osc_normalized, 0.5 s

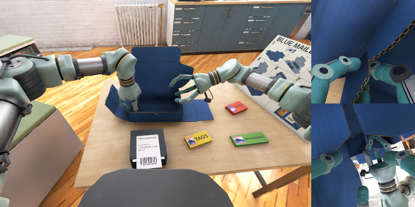R 582 -91 883, -3 90 -44, -66 31 68, 63, tips 0 -40 146, 34 20 147, -34 20 147. L 548 105 811, -1 -3 -100, 87 -49 1, 0, tips 0 6 146, 8 -7 146, -5 -3 145. Base. Head 0 44. Camera 105 0 1282, 71 0 -70, 0 -100 0

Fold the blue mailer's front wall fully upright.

[-0.042, -0.033, -0.071, 0.179, -0.371, 0.139, 0.02, 0.000, 0.000, 0.000, 0.000, 0.000, 0.000, 0.000, 0.000, 0.000, 0.000, -0.001, -0.003, 0.000, 0.000, 0.000, 1.00, 0.000, 0.054, 0.020, 0.048, -0.026, 0.026, -0.050, -0.031, 0.032, 0.000, 0.000, 0.000, 0.000, 0.000]
